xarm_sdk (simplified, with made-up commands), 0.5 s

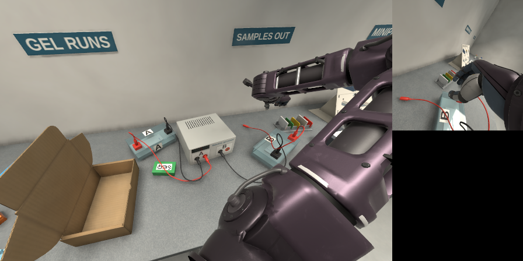R 191 -650 237, 10 -41 -91, -42 -84 33, 22, tips 12 22 104, 19 57 106, 5 57 105, -8 33 55, -18 33 50. Base. Head -50 40. Camera 103 -68 528, 49 -58 -65, -77 -64 0
arm.set_servo_cartesian([190.7, -650.3, 236.6, 159.9, -15.0, -21.0])
arm.set_gripper_position(237)
arm.move_thumb(12.3, 21.9, 104.4)
arm.move_index(19.5, 56.8, 105.5)
arm.move_middle(4.9, 57.1, 105.1)
arm.move_ring(-8.3, 33.5, 55.2)
arm.move_little(-18.3, 33.0, 50.0)
base.move(0.0, 0.0, 0.0)
head.move(-50.2, 40.4)

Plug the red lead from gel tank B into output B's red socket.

arm.set_servo_cartesian([191.1, -651.0, 212.3, 159.9, -15.0, -21.0])
arm.set_gripper_position(236)
arm.move_thumb(12.3, 22.0, 104.4)
arm.move_middle(5.4, 57.9, 105.3)
arm.move_ring(-8.3, 33.5, 55.3)
arm.move_little(-18.1, 33.0, 50.1)
base.move(-0.1, 0.0, 0.0)
